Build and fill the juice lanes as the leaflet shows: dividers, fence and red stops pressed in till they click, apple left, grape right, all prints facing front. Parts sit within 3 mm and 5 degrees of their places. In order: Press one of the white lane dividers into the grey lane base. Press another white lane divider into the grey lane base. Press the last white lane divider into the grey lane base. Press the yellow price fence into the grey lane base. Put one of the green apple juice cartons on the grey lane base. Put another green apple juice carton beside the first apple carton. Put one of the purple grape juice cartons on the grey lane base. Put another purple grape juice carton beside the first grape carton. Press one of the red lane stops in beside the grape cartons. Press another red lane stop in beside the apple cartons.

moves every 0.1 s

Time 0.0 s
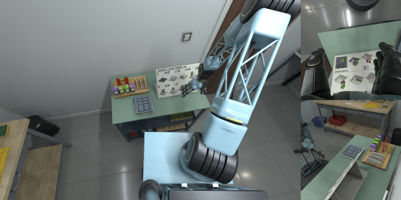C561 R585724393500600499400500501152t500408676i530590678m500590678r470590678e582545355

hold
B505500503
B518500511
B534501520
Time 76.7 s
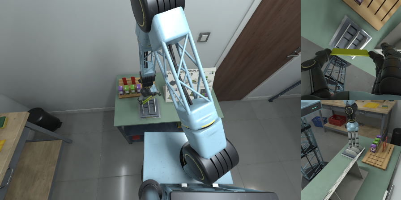C561 R492722375502600502583498556113t500429676i530595676m500565678r470595676e499540346

R509536450500535499500
R507539455500530500500
R505540465500525500500
R503537477500519500500
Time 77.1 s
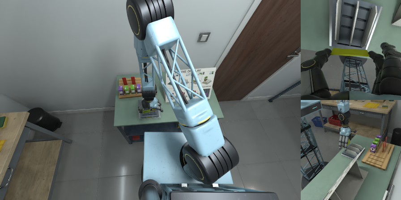C561 R494738359503600501598497517113t500429676i530595676m500565678r470595676e494551352

R501531490500513500500
R500522498500507500500
R500511501500503501500
hold
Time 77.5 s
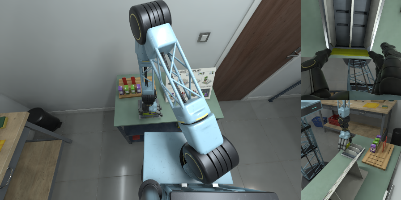C561 R495745357503600501600497507113t500429676i530595676m500565678r470595676e495560359

hold
hold
R499502502499500500500
R500504504
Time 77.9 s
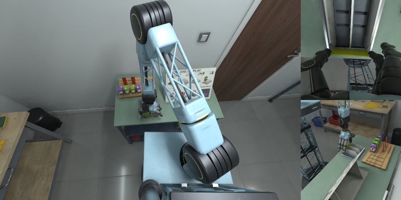C561 R494745358503600500600497508113t500429676i530595676m500565678r470595676e495560359

R500504504499500501500
R500503502
R500503501
R500505500
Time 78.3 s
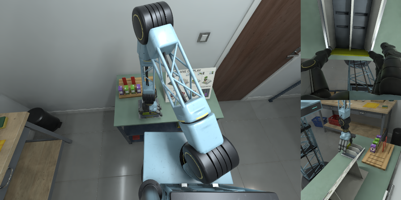C561 R494747359502600499600498508113t500429676i530595676m500565678r470595676e496562361

R500506500
R500506500
R500506500
R500506500
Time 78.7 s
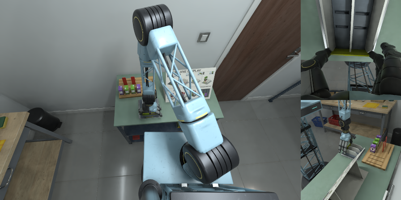C561 R494750359502600499600498508113t500429676i530595676m500565678r470595676e496564362

R500507500
R501507500
R501508500
R500510500
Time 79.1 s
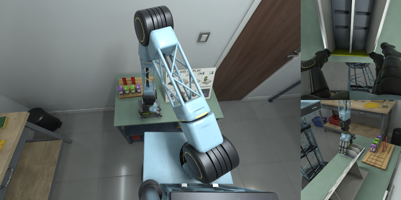C561 R494751359501600500600499508113t500429676i530595676m500565678r470595676e497566364

hold
R500508500
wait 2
R500506500t500518501m500471499
Rt500501500m500500501
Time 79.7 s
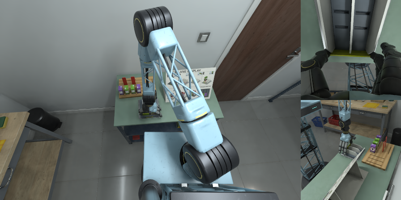C561 R494752359502600500600499508113t500429676i530595676m500565677r470595676e497567364

R500505500t500499500
Rm500500501
R501500500t500499500m500499500
Rt500499501m500499500
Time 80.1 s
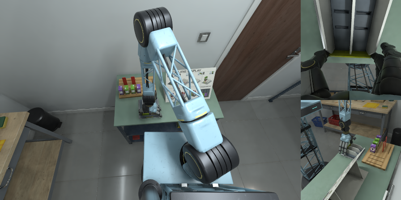C561 R494752359502600500600498508118t500427675i530595676m500568678r470595676e497567364

Rt500495501i500502499m500503500r500502499
Rt500490501i500515492m500511500r500515491
R500499500i500520488m500512500r500518489
Rt500495500i500520487m500507500r500519488
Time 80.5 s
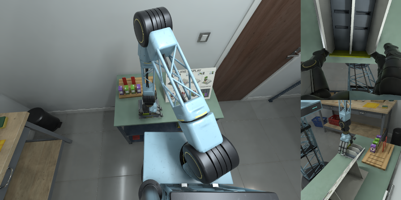C561 R494752359502600499600498508135t500418676i530606671m500576678r470606670e497567364

Ri500516489r500517488
R501496500t500503500i500512490m500495500r500513490
R501487500t500506500m500491500
R501476501500497500500t500510500m500489500
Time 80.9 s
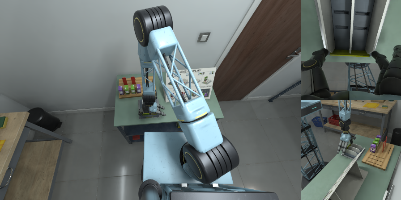C561 R494750359502600499600498508132t500419676i530623658m500574678r470623658e497565363

R501467504500493500500t500510499m500489500
R501460514500486500500t500508499m500489500
R499455527500478500500t500507500i500501500m500488500
R494456540500471500500t500507500m500488500
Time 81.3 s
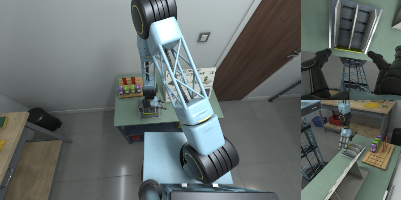C561 R494735364501600500597499526108t500429676i530625656m500561678r470624657e497550354

R486463549500466500500t500508500m500488500e501476481
R477474553500463499500t500509500m500488500e502489491
R470483555500461499500t500509500m500488500e502501501
R465491553500460500500t500510500m500489500e501510509
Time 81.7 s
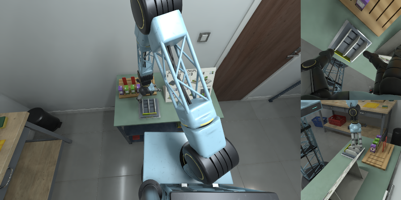C561 R486722385501600501571499570085t500438676i530625657m500547678r470624657e498544349

R460496551499460500500t500510500m500495500e501517515
R458502549500462500500t500510500m500496500e500524519
R456507547500465501500t500509500e499529521
R458510542500470501500t500510500e497532520
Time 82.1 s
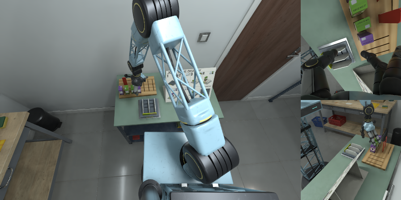C561 R470723405501600500524500597068t500448676i530625657m500540678r470624657e498553356

R461512536500476501500t500501500
R470513527501484501500t500507499i500498502m500487498r500498502
R480513517501490501500t500501500i500499500m500499500r500501500
R490509508501495501500t500505500m500502500
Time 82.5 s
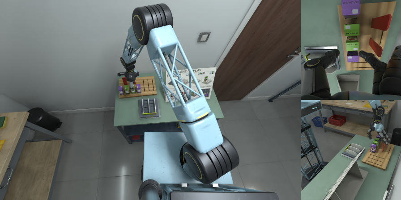C561 R457728417501600499498501600055t500454676i530624658m500533677r470624658e496564362

R496505503t500504500i500501499
Ri500505496
Ri500505496
hold
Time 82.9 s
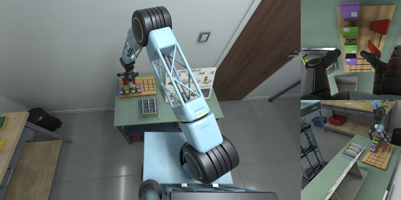C561 R456729418500600500496500600058t500458676i530624657m500539678r470625657e496566363

R500501499
R500507499
R501513499
R501516500
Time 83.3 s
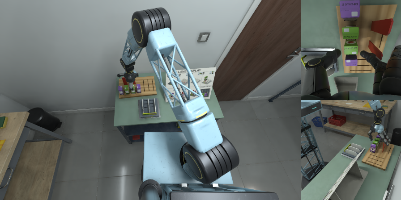C561 R456732418500600500496500600058t500458676i530623658m500539678r470625657e495568363

R500514500
R500512500
R500511500
R500507500
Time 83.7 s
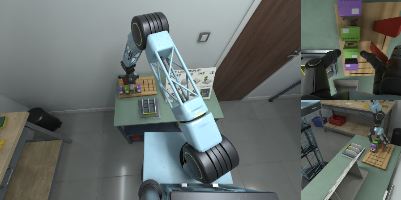C561 R456737418500600500496500600058t500458676i530623658m500539678r470625657e494572365

hold
hold
Rt500503500m500497500
Rt500507500m500494500
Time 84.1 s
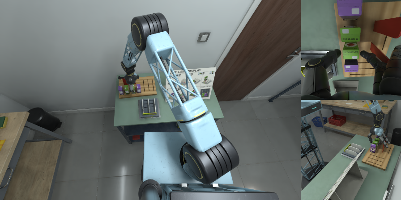C561 R456738418500600500496500600057t500458676i530623658m500539678r470625657e494572365

Rt500510500m500490500
Rt500502500i500501499m500498500
Rt500506499i500499501m500491498r500497503
Rt500510498i500495504m500484496r500493506
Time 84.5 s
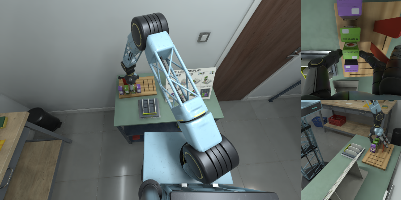C561 R456738418500600500496500600045t500464676i530623659m500533678r470625657e494572365

Rt500514496i500492507m500479494r500493506
Ri500491507m500482495r500492506
Rt500514496i500492506m500481494r500492506
Ri500492506r500492506
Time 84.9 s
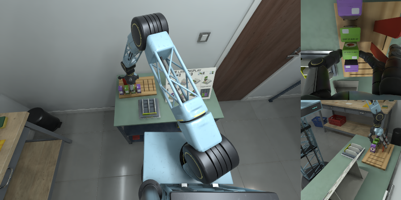C561 R456738418500600500496500600040t500466675i530615665m500530677r470616664e494572365

Ri500492505r500492505
Rr500492505
Ri500497502r500492505
R501498500i500496502r500492505
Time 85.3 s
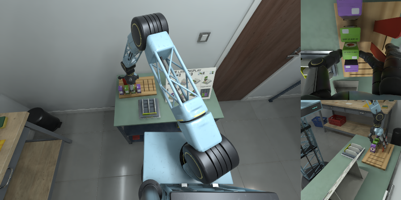C561 R456738418500600500496500600040t500466675i530606671m500530677r470606671e494572365

R501490500
R500481500
R500473499i500497502
R501468497500499500500i500496502
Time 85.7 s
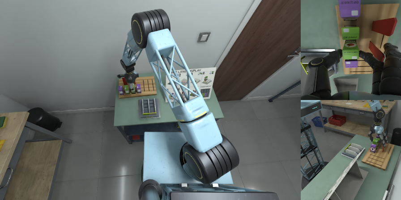C561 R456732417500600500496500600040t500466675i530602673m500530677r470600674e495567363

R502463494500495500500
R505461487500489500500i500499500
R510459475500478500500i500499500
R515460464500468499500i500498501
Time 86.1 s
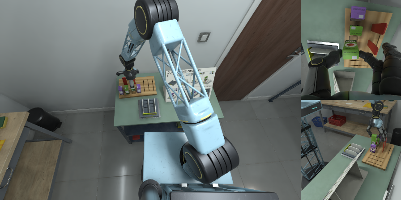C561 R458716412499600501480499598040t500466675i530599675m500530677r470600675e501553357

R520469454499462499500
R525482450499459499500i500497501
R528494450499457500500
R529502452499457500500
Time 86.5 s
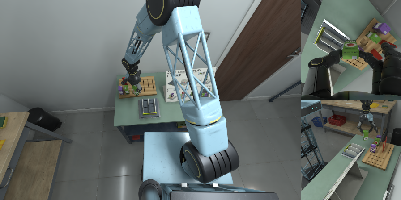C561 R467707393499600501431499572040t500466675i530595676m500530677r470600675e511539351

R531509452499457499500
R532514452499458499500e516495502
R532519455499463499500
R530521460499469500500
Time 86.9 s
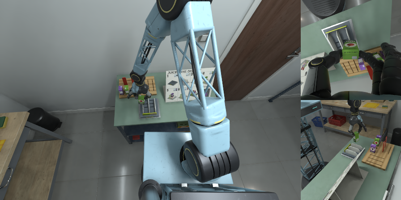C561 R480713374500600500402499522040t500466675i530595676m500530677r470600675e517536350

R522520470499479500500
R514517481499488500500
R506510491499495499500
hold
